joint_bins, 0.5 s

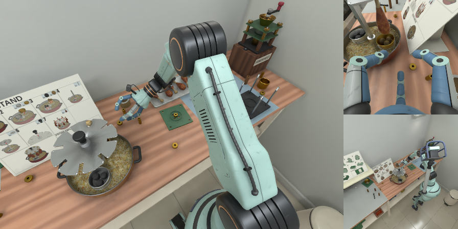R joints 10 43 93 67 73 -20, 523 125 109, 2 88 -48, 84 -28 -47, 62, tips 0 -39 146, 34 19 146, -34 20 146. Torso joints 286. Base. Head -32 52. Camera 36 170 670, 52 -33 -79, -53 -85 0

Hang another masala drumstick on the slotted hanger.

135 134 63 52 117 206 112 128 128 128 128 128 128 128 128 128 128 128 128 128 128 128
